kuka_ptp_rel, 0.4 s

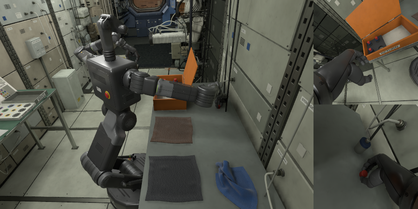R joints 71 56 -90 79 -123 40 -143, 579 -373 20, 0 -5 -100, 100 2 0, 17, tips 15 28 124, 24 61 125, 5 60 125, -10 41 58, -21 41 53. L joints 61 86 -36 130 98 -74 10, 343 289 291, 0 1 -100, -82 58 1, 41, tips 15 -19 124, 24 -75 125, 6 -75 125, -10 -40 66, -22 -39 59. Torso joints 320. Base. Camera -482 -910 797, 55 63 -55, 72 -69 -7

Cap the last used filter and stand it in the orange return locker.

R: PTP_REL {A1 0.22, A2 0.06, A3 0.05, A4 0.11, A5 0.18, A6 0.24, A7 -0.13}
R: GRIP(2.2)
R: SET_thumb({thumb_x 0.0, thumb_y 2.0, thumb_z -0.9})
R: SET_index({index_x -0.7, index_y -1.7, index_z -0.8})
R: SET_ring({ring_x -0.8, ring_y 1.4, ring_z -2.1})
R: SET_little({little_x 0.2, little_y 0.9, little_z -1.4})
L: GRIP(41.5)
